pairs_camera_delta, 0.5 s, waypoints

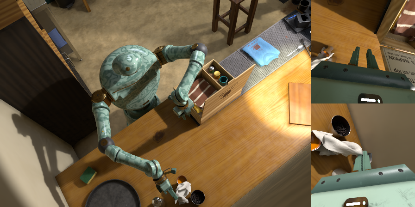R 104 495 1375, 59 78 21, 15 14 -98, 2. L 178 74 1509, 26 54 80, 78 -60 16, 22. Base. Camera 1650, -15 -43 -89

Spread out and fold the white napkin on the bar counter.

R: position x=-12 y=-16 z=-33 rotation rx=-3.7 ry=+0.7 rz=-0.3 grip=-2 | L: position x=+0 y=+1 z=+0 | base forward=+0 left=+0 turn_left=+0.0
